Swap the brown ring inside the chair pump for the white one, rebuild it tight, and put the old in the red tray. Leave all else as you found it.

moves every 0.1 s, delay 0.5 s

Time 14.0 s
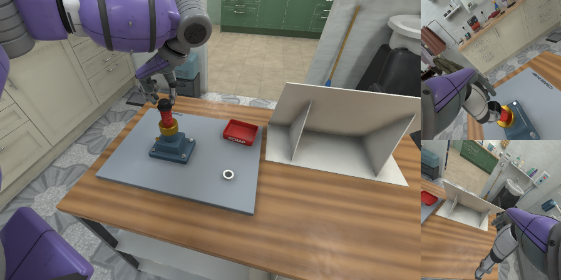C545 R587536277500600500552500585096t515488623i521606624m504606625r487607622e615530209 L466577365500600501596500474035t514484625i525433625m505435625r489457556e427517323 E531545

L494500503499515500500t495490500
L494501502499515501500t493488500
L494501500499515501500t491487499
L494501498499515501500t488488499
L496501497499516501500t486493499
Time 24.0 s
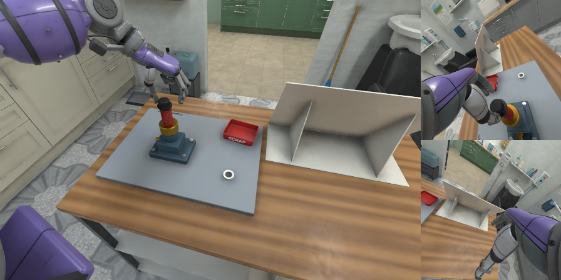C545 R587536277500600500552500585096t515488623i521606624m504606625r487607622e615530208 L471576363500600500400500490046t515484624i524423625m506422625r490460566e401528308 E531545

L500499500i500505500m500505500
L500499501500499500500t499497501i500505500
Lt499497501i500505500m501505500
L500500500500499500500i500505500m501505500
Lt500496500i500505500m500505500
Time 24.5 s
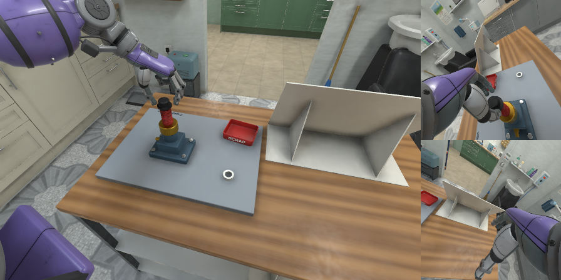C545 R587536277500600500552500585096t515488623i521606624m504606625r487607622e615530209 L469576362500600500401500490043t517481624i524423625m506422625r490460566e399529306 E531545

L500500500500499500500t500494500i500505500m500505500
Lt500500499i500505500m500505500
L500500500500499500500i500505500m500505500
L500500500500497500500i500501500m500505500
L500500500500492500500t500496499i500502499m500501499
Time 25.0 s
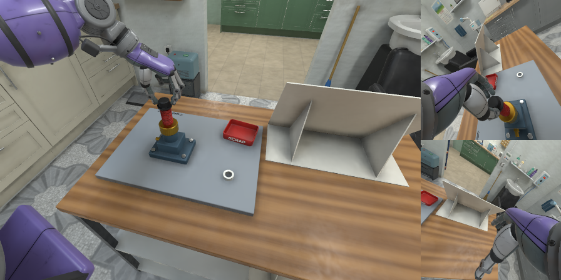C545 R587536277500600500552500585096t515488623i521606624m504606625r487607622e615530209 L469576362500600500401500488031t515476625i524431625m507430625r490460566e399529306 E531545

L499500500500482500500t501488498i499505498m500503498r500500498
L499499500500471500500t502485497i499507498m499505497r500500497
L500499500500461500500r500500497
L500500500500454500500t502486497i499508498m500507498r500500497
L500500500500451500500t502485496m500507497r500500497
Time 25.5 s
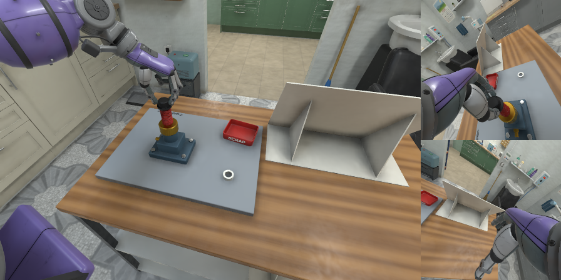C545 R587536277500600500552500585096t515488623i521606624m504606625r487607622e615530209 L469576362500600500401500485026t515477624i524435626m507436626r490460566e398529305 E531545

L500499500500449500500t503483495i498509497m500508497r500500497
L501499500500448500500i498510497r500500497
Re501500500 L501500500500446500500r500499497e519484521
L501500500500444500500
L500499500500443501500
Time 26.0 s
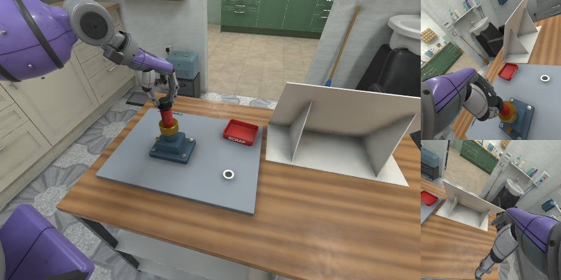C545 R587536277500600500552500585096t515488623i521606624m504606625r487607622e615530209 L469576362500600500428499431023t514474624i524436625m506436625r490460562e394532300 E531545

L501500500500443501500r500499499
L501500500500443501500e547479531
L501499500500452501500
L501496500499474502500r500499499
L500495499
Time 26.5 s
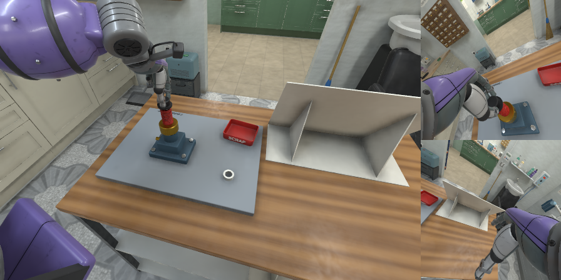C545 R587536277500600500552500585096t515488623i521606624m504606625r487607622e615530209 L469575362501600500514500401023t515473624i524436625m506436625r490459557e400527307 E531545

hold
hold
L500500500500500500500
hold
L501496500
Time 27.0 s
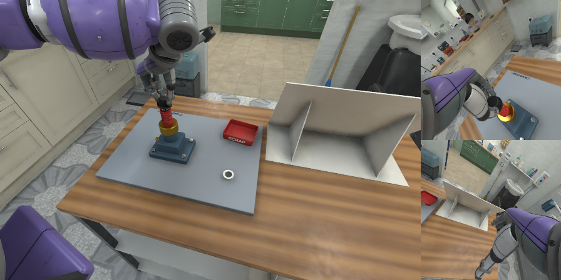C545 R587536277500600500552500585096t515488623i521606624m504606625r487607622e615530208 L469574362500600500577500436022t515473624i524436625m506436625r490458556e418520319 E531545

L502487498500502500500
L506482491500504500500
L513485477500505500500
L521496465499506500500e508492502
L524508460500506500500e513495505
L524523462500506500500e514498507
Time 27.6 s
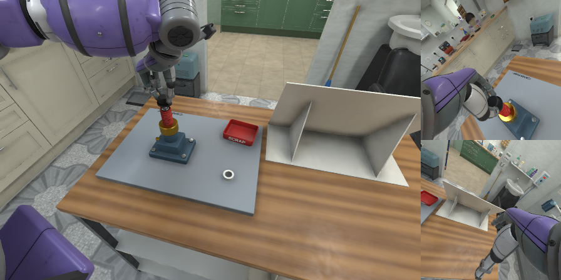C545 R587536277500600500552500585096t515488623i521606624m504606625r487607622e615530208 L469573362500600500577500436022t515473624i524436625m506436625r490457556e419519319 E531545

L519536469499506500500e516507509
L515546475499506500500e516513510
L513550478499506500500
L512550480499506500500
L511551482499505500500
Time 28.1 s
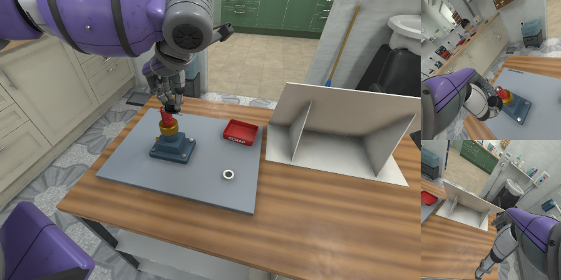C545 R587536277500600500552500585096t515488623i521606624m504606625r487607622e615530209 L477569350500600501571500429022t515473624i524436625m506436625r490457556e421516319 E531545

L509552486500504500500t501483495e521523509
L505552491e518521508
L502547495500501499500
L500539498
L500524500
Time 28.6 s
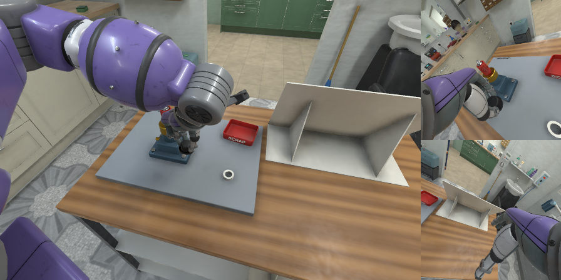C545 R587536277500600500552500585096t515488623i521606624m504606625r487607622e615530209 L485594336500600500562500421022t515473624i524436625m506436625r490457556e430522324 E531545

L500516500
L500509500
hold
hold
hold
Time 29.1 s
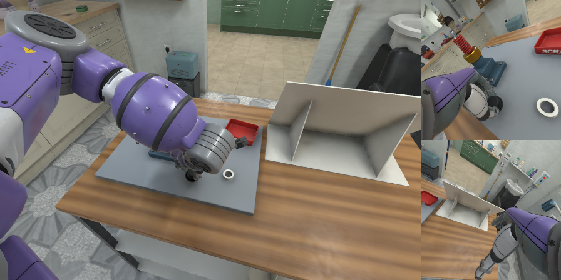C545 R587535276500600500552500585096t515488623i521606624m504606625r487607622e615529209 L487616332500600500560500420022t515473624i524436625m506436625r490457556e438533328 E531545

Lt500491498i499505499m500504499
Lt500499500i500501500m500501500
Lt500501500i500499500m500499500
L500498501500501500500t500501500i500499500m500498500
L500489500t500501500i500498500
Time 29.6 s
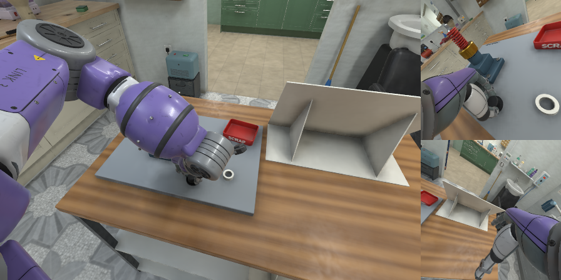C545 R587535276500600500552500585096t515488623i521606624m504606625r487607622e615529209 L487620332500600500560500420022t515473624i524436625m506436625r490457556e439536328 E531545

L500477500t500502500i500497500m500497500e495487498
L499462502t500508500i500490500m500491500r500501503e489477497
L497451506m500491500r500502506e485474494
L493447510t500504500r500503507e478473492
Re500500500 L491445515t500501500r500501506
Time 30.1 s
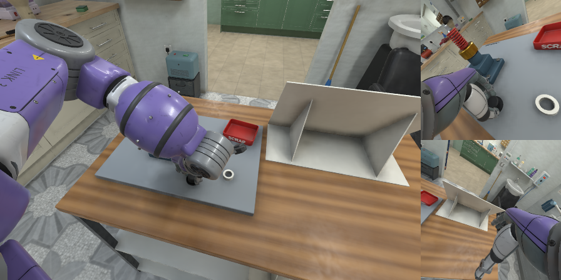C545 R587535276500600500552500585096t515488623i521606624m504606625r487607622e615529209 L487619332500600500559500419027t515476624i524434626m506434625r490457556e439536328 E531545

L488448518m500499500r500500504e475479487
Re500496497 L488446522i499500500
L483455527
L480459533r500500501
L475472539500499501500
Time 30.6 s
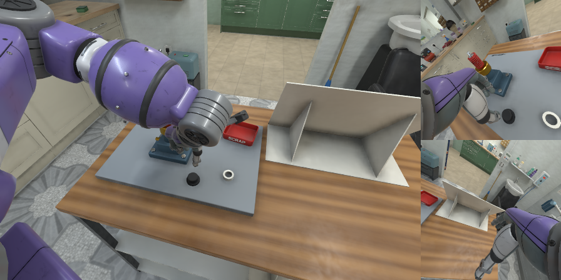C545 R587535276500600500552500585096t515488623i521606624m504606625r487607622e615529208 L485597335501600500559500419043t515483624i524424626m506424625r490460562e432525325 E531545

L475483541
L479493536
L485498525
L492501513
hold
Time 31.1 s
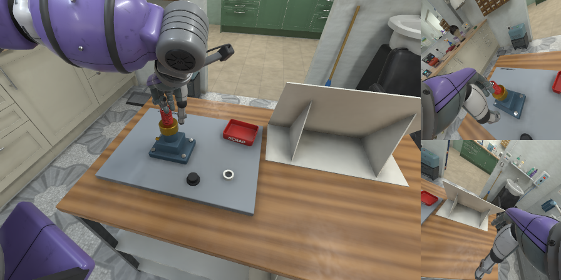C545 R587536277500600500552500585096t515488623i521606624m504606625r487607622e615529208 L477574349500600500559499419044t515483624i523424626m506424625r490460566e419517319 E531545

hold
L500500500
L500501500t500497500i500503500m500503500
L500507500t500495500i500505500m500505500
L501516500i500505500m500505500
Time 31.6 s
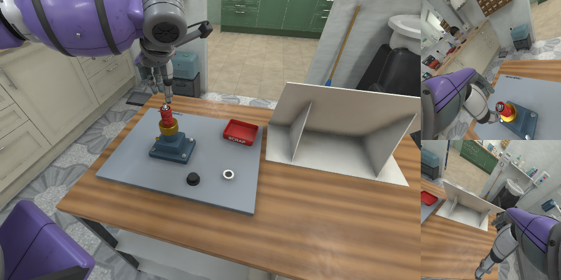C545 R587536277500600500552500585096t515488623i521606624m504606625r487607622e615529208 L469571362500600500560500420044t515483624i523424626m506424625r490460566e413519316 E531545

L500524500t500496500i500506500m500505500
L500528500t500497500i500506500m500505500
L500526500t500496500i500506500m500505500e502504502
L500519500t500496500i500506500m500505500
L500509500t500499500i500501500m500505500
Lt501496499i500502499m500502499
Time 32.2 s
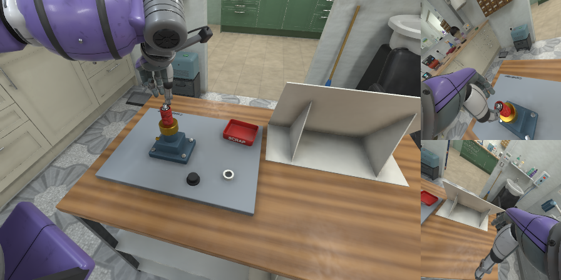C545 R587536277500600500552500585096t515488623i521606624m504606625r487607622e615529208 L469574362500600500560500420036t515479624i523428626m506428625r490460566e413520316 E531545

L500501499500499500500t501490498i499505498m500503498r500500497
Lt501485496i499507498m500505497
Lm500506498r500500497
L500499500i499508498m500507498r500500497
L500490500500506500500t501487497r500500497
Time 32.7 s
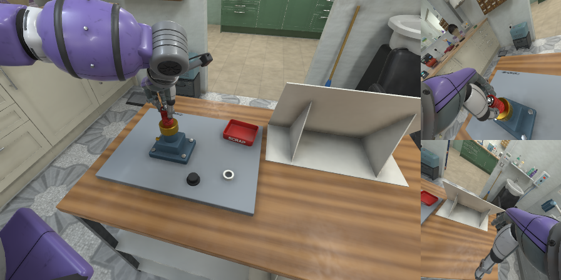C545 R587536277500600500552500585096t515488623i521606624m504606625r487607622e615529208 L469585362500600500560500420026t515476624i524435626m506434626r490460566e414523317 E531545

L500479501500512500500r500500497
L500469501500518500500
L500465500500521500500r500499497
L500463500500523500500
L497465502500524499500
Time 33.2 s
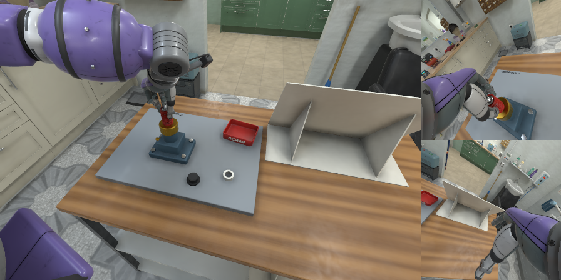C545 R587536277500600500552500585096t515488623i521606624m504606625r487607622e615529208 L469585362500600500560500420024t515474624i524435625m506434625r490460562e414523317 E531545

L487473511500524499500r500499499
L474485521500524500500
L465500529500524500500
L462513532500525500500r500499499
L467529528500525500500
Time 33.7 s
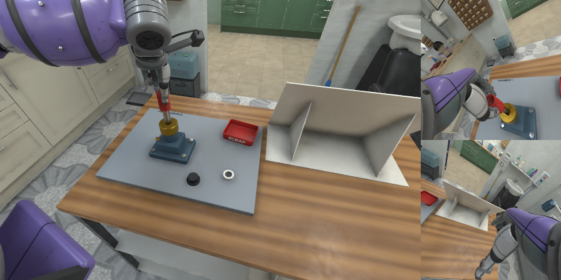C545 R587536277500600500552500585096t515488623i521606624m504606625r487607622e615529208 L469570362499600500533500406024t515474624i524436625m506435625r490459558e407523312 E531545

L474541521501524500500
L479549517501523500500
L480552516500523500500
L483552514500521500500
L485554513500519500500
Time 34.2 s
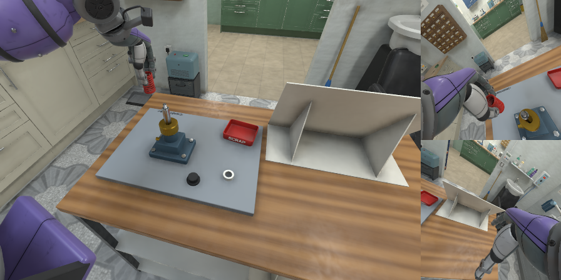C545 R587536277500600500552500585096t515488623i521606624m504606625r487607622e615529208 L457565373500600499491499400024t515474624i524436625m506435625r490458556e396529302 E531545

L489554509501513500500
L494553505501507500500
L498545501500503500500
L500534499
L500522499
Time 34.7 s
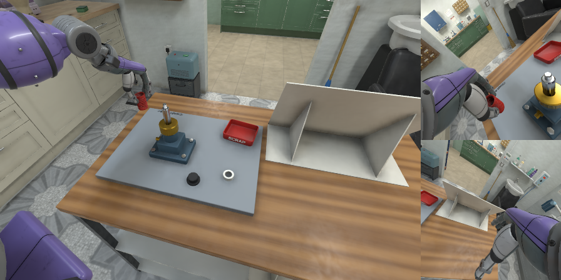C545 R587536277500600500552500585096t515488623i521606624m504606625r487607622e615529208 L445589383500600499452500412024t515474624i524436625m506435625r490457556e394534299 E531545

L500513499
hold
L501502500
hold
hold
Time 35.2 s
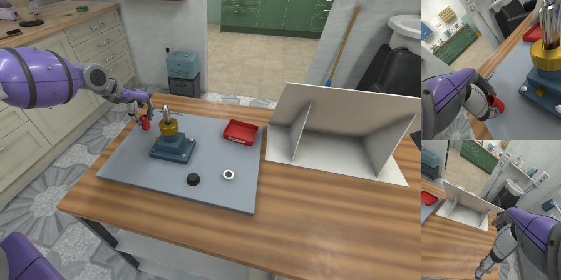C545 R587536277500600500552500585096t515488623i521606624m504606625r487607622e615529208 L442612385500600500441500420024t515474624i524436625m506435625r490457556e398536305 E531545

Lt501489498i499505499m500505499
Lt500496499i500502499m500502499
Lt500501500i500499500m500499500
L500499500t500501500i500499500
L500490500t500501500i500498500m500498500
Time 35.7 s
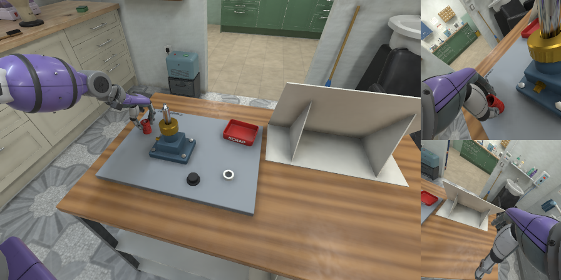C545 R587536277500600500552500585096t515488623i521606624m504606625r487607622e615529208 L442615385500600500441500420024t515474624i524436625m506435625r490457556e399536306 E531545

L500479499500501500500t500502500i500497500m500497500
L502464498500503500500t500505500i500493500m500493500r500501502
L505453496500505500500t500511500i500487500m500489500r500501505
L509448492500511500500t500515500i500484500m500485500r500501505
L514450488500518500500t500516500i500483500m500484500r500501506
L519451485500523500500t500510500r500501505
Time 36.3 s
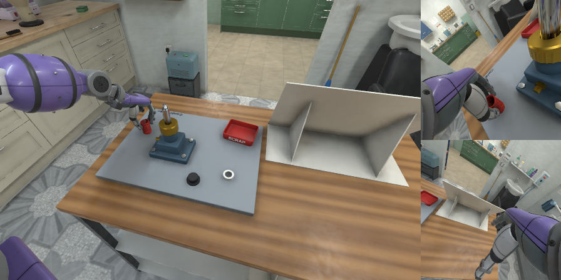C545 R587536277500600500552500585096t515488623i521606624m504606625r487607622e615529208 L442614385500600500441500419028t515477624i524434625m507433625r490457556e399536305 E531545

L522453482499526500500m500494500r500501504
L527458477499527500500
L533465473499529500500
L537477470499528500500
Re501500500 L537487470499526500500e509491509
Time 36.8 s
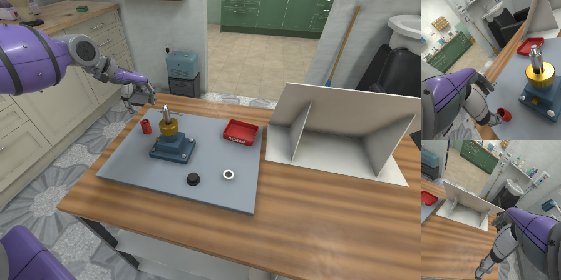C545 R587536277500600500552500585096t515488623i521606624m504606625r487607622e615529208 L446592382500600501429500429062t515492624i524415626m507416625r490459562e395534301 E531545

L530495475499519500500
L521498483500513500500
L511502490499507500500
hold
hold
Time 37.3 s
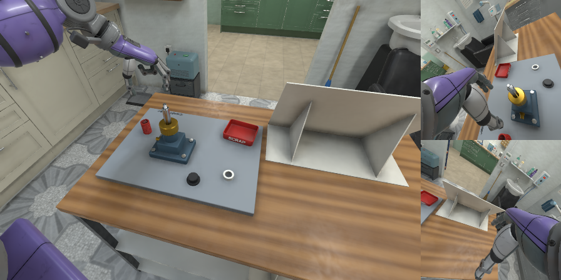C545 R587536277500600500552500585096t515488623i521606624m504606625r487607622e615529208 L460573370500600501405500469072t514497624i524410626m507410625r490460566e397531304 E531545

hold
L500509500
L500519500
L500530500
L500535501
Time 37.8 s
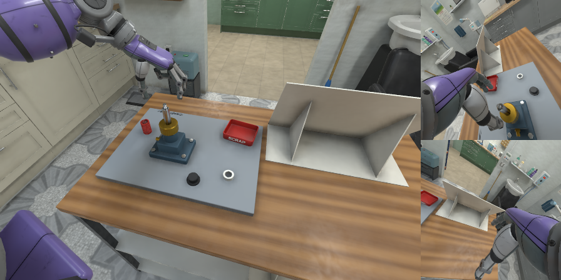C545 R587536277500600500552500585096t515488623i521606624m504606625r487607622e615530208 L469571362499600500401499489072t514497624i524410626m507410625r490460566e399529306 E531545

L500537500
L500536500
L500531500
L502523500
L509513501
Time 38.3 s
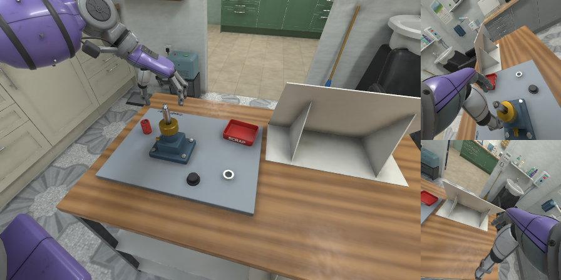C545 R587536277500600500552500585096t515488623i521606624m504606625r487607622e615529208 L469578362500600500401500489072t514497624i524410626m507410625r490460566e399531306 E531545

L516505500
L516500495
L512499490t501497500
L511499488t502492501e497497498
L514499489t502490501e500496500
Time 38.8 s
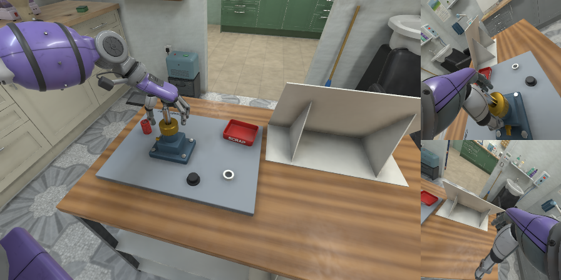C545 R587536277500600500552500585096t515488623i521606624m504606625r487607622e615529208 L469595362500600500401500489072t514497624i524410626m507410625r490460566e400533307 E531545

L517499493t500488501
L518499497t498487501
L517499501t495486501
L517499505t493487500
L514500509t491491500
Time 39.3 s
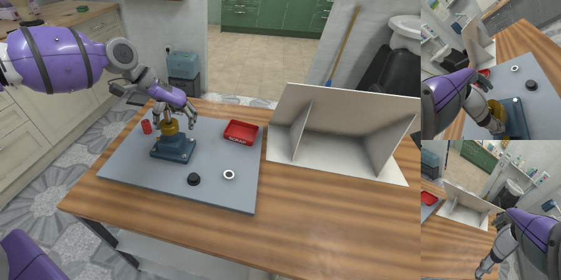C545 R587536277500600500552500585096t515488623i521606624m504606625r487607622e616530208 L475596359499600500401499489079t516504624i524410626m507410625r490460566e402533308 E531545

L512500512t490495500
L508500514t491499500
L505500515t493503499
L501500515t496505499
L498500514t498507499
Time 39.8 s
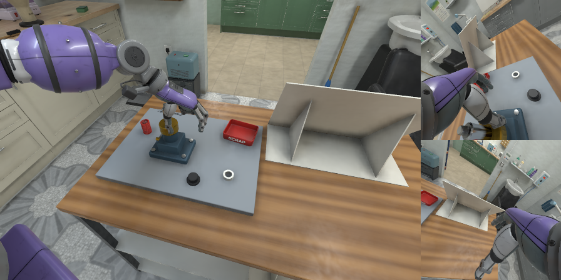C545 R587536277500600500552500585096t515488623i521606624m504606625r487607622e615530208 L482596357499600499401499489070t521495625i524410626m507410625r490460566e405532311 E531545

L493500513t500507500
L490500512t501508500
L486501509t502509500
L484501505t502510500
L483501501500500500500t504511500e491498493
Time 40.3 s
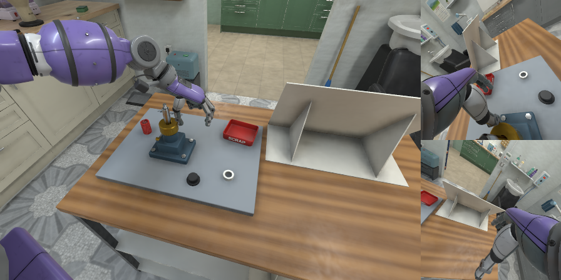C545 R587536277500600500552500585096t515488623i521606624m504606625r487607622e615530208 L487596364500600500401500489064t511489624i524410626m507410625r490460566e410531316 E531545

L482501497t506512500
L483500493t508510500
L486501489t510507500
L489500486t511503500
L493500484t510499500
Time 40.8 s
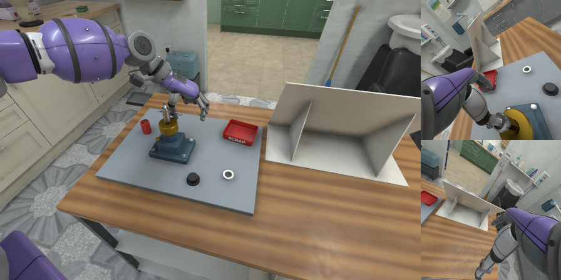C545 R587536277500600500552500585096t515488623i521606624m504606625r487607622e615529208 L482595369500600500401500490067t509491624i524410626m507410625r490460566e411532316 E531545

L498501483t509496500
L502500483t508495500
L507500484t505494501
L510500486t502493501
L513500489t500491501
